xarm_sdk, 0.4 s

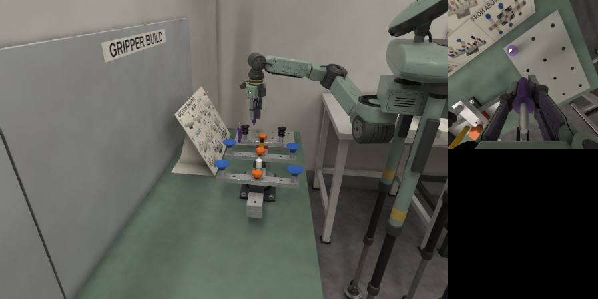R 707 -156 171, 1 -1 -100, -39 -92 0, 18. Base. Camera 389 1102 644, 31 -84 -45, -94 -35 -1
arm.set_servo_cartesian([707.4, -155.8, 170.7, 179.9, -0.7, -22.8])
arm.set_gripper_position(126)
base.move(0.0, 0.0, 0.0)

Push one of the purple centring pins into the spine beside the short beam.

arm.set_servo_cartesian([647.1, -69.0, 183.9, 180.1, -0.1, -20.2])
arm.set_gripper_position(5)
